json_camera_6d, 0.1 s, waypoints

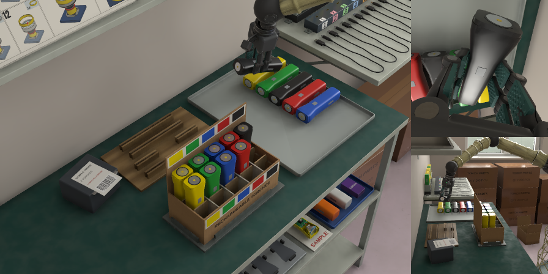R 159 -234 1948, -8 55 83, -44 -77 47, 39. Base. Camera 2108, -1 -72 -69
{"arm": {"position": [0.159, -0.234, 1.948], "rotation": [-0.895, 0.324, -0.307, -0.438, -0.768, 0.468], "gripper": 0.039}, "base": [0.000, 0.000, 0.000]}

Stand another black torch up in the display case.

{"arm": {"position": [0.166, -0.197, 1.872], "rotation": [-0.927, 0.031, -0.374, -0.215, -0.861, 0.461], "gripper": 0.033}, "base": [0.000, 0.000, 0.000]}
